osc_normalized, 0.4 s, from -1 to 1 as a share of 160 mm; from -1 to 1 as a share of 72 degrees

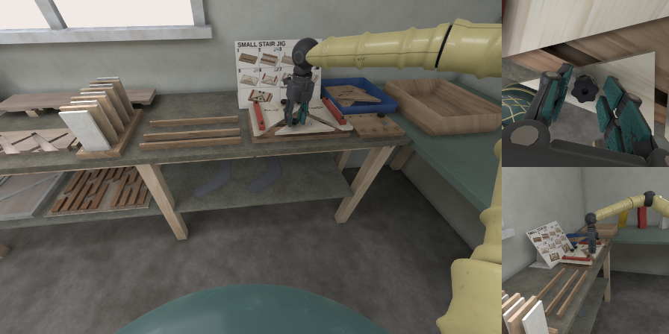R 813 -204 73, 1 -1 -100, 23 -97 1, 44. Base. Head -2 45. Camera 132 -4 493, 71 -3 -71, -4 -100 0

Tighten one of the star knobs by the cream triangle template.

[0.003, 0.002, -0.001, 0.000, 0.005, 0.623, 0.22, 0.000, 0.000, 0.000, 0.000, 0.000]
